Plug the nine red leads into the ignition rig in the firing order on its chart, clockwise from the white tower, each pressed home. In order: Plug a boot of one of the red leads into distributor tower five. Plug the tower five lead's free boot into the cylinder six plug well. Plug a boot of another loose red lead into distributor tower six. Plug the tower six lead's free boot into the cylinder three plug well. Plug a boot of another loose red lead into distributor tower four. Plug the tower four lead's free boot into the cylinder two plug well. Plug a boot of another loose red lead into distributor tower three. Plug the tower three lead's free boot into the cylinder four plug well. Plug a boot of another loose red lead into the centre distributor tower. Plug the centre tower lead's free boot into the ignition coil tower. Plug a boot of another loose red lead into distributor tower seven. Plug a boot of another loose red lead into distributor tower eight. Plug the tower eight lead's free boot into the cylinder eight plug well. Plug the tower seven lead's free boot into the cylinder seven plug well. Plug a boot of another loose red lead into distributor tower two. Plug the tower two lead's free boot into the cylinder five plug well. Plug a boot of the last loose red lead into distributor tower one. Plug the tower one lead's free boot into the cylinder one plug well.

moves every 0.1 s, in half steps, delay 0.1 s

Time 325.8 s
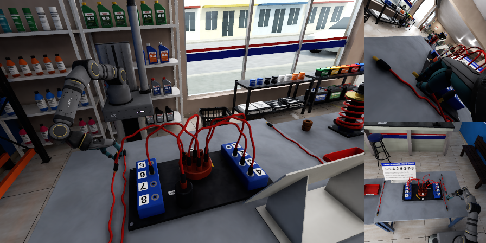C529 R427615389529595508593469523010t513528604i517550605m503550605e394540444

R513434505489498457500
R515436506487498456500
R515438506487498456500
R517436506485496456500
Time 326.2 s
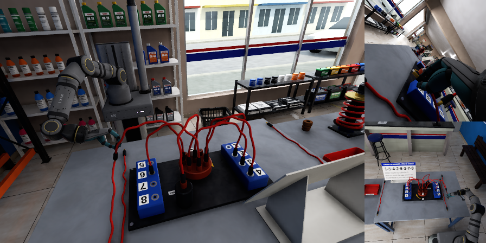C529 R431602390554584502581447526010t513528604i517550605m503550605e388537446

R517436508482496458500
R519434508480496460500
R521432508480496460500
R523430507478496461500t500522490i500485494
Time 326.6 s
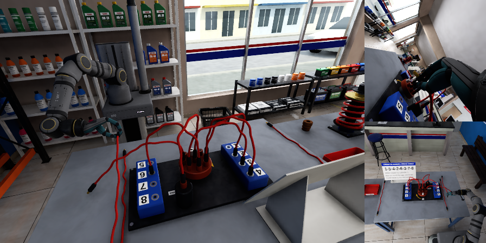C529 R435590391575566495564431535010t513528604i517551605m503550605e384535448

R523428507474496463500
R523424507472496465500
R525422509469496466500e491488509
R527418507467496468500e493486511
